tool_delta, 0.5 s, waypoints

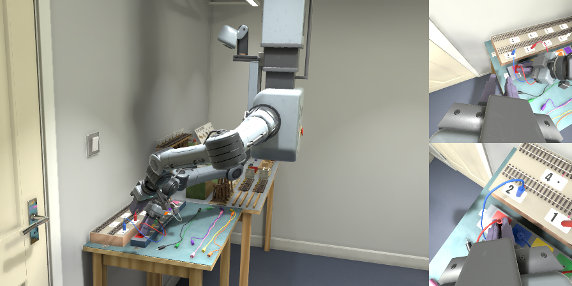R -272 687 1564, -45 85 -27, -51 0 86, 10. L -272 539 1430, -46 77 44, 69 0 72, 22. Base. Camera 735, 1 20 98, 100 -3 0

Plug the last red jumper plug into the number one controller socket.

R501500500500501500512 L500500500 B500500500
